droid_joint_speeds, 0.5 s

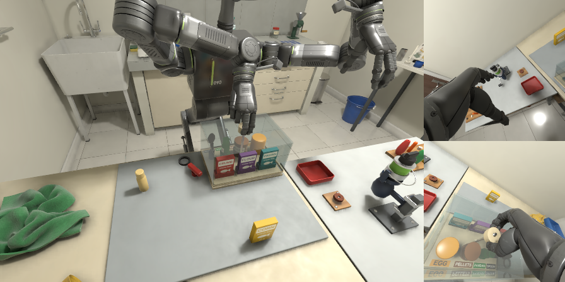R joints 137 22 -109 123 -95 83 -65, 422 -58 178, -1 0 -100, 95 -30 -1, 30, tips 14 23 124, 23 69 125, 5 69 125, -10 43 56, -22 41 51. L joints 104 54 -47 109 77 -111 46, 465 275 326, 0 0 -100, -100 0 0, 96, tips 15 12 123, 21 -106 124, 4 -106 125, -13 -107 122, -28 -104 102. Torso joints 203. Base. Camera 886 -328 550, -73 25 -64, 31 95 2

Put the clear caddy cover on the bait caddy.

[-0.04, -0.01, -0.02, 0.01, -0.05, -0.01, 0.03, 0.84, 0.000, 0.000, 0.000, 0.000, 0.000, 0.000, 0.000, 0.000, 0.000, 0.000, 0.000, 0.000, 0.000, 0.000, 0.000, 0.00, 0.00, 0.00, 0.00, 0.00, 0.00, 0.00, 0.00, 0.000, 0.000, 0.000, 0.000, 0.000, 0.000, 0.000, 0.000, 0.000, 0.000, 0.000, 0.000, 0.000, 0.000, 0.000, 0.000, 0.000, 0.000, 0.000]
